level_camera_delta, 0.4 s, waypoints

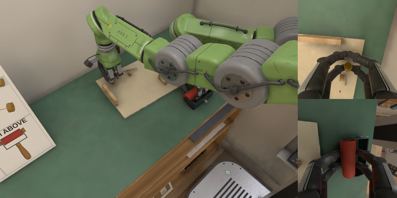R 184 687 559, 25 93 -27, 60 -37 -71, 31, tips 18 -21 145, 18 26 147, -18 26 147, -18 -21 145. L -137 677 619, 0 100 0, -64 0 77, 0, tips 18 6 144, 18 -5 144, -18 -4 142, -18 6 143. Base. Camera 712, 1 80 60, 100 -1 0

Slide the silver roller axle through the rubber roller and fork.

R500500500500500500485t500517494i499470489m499469488r499527488 L500500500t500503501i500498501m500495502r500505502 B500500500
